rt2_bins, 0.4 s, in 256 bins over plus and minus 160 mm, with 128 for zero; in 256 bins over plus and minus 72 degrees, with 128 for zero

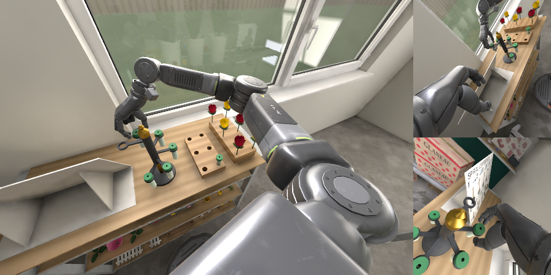R 504 -45 230, -3 3 -100, 17 98 2, 41, tips 16 19 125, 24 74 126, 6 75 125, -10 41 63, -22 40 56. L 314 299 402, 0 0 -100, -71 71 0, 46, tips 15 -16 124, 24 -77 125, 6 -78 125, -10 -40 66, -21 -39 59. Base. Head -35 47. Camera 58 -45 586, 56 -40 -73, -58 -82 0

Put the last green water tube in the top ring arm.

0 127 111 148 128 128 130 145 128 127 128 128 129 128 128 128 128 128 128 129 128 128 130 128 128 128 128 128 128 131 128 128 128 128 128 128 128 128 128 128 128 128 128 128 128 128 128 128 128 128
